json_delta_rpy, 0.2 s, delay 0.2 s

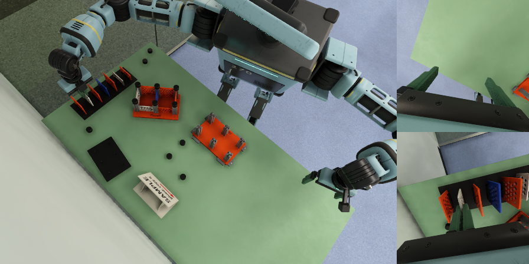R 467 -597 83, -1 -1 -100, -95 31 0, 3. L 439 385 152, 0 0 -100, 0 -100 0, 110. Base. Camera 815 1 1028, -39 -10 -91, -42 90 8

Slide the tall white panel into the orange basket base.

{"right": {"position": {"x": -4.6, "y": 40.6, "z": 22.8}, "rotation": {"roll": 0.1, "pitch": 0.2, "yaw": -6.2}, "grip": 0.00}}
